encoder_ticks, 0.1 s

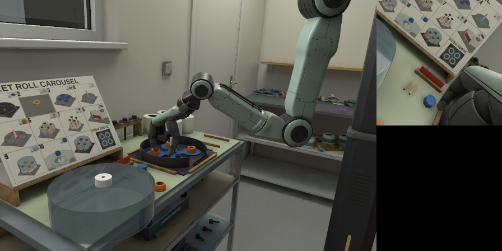R joints -39 -1 121 -19 -88 27, 469 251 987, 0 0 -100, 99 12 0, 26, tips 20 25 148, 20 88 150, 8 53 89, -14 48 79. Torso joints 773. Base. Camera -119 988 1342, 53 -80 -27, -82 -56 5
1605,2038,3421,1834,1052,2359,26,20,25,148,20,88,150,8,53,89,-14,48,79,773,0,0,2048

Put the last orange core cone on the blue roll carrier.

1528,2034,3376,1799,1078,2435,26,20,26,148,20,87,150,8,53,89,-14,48,79,773,0,0,2048
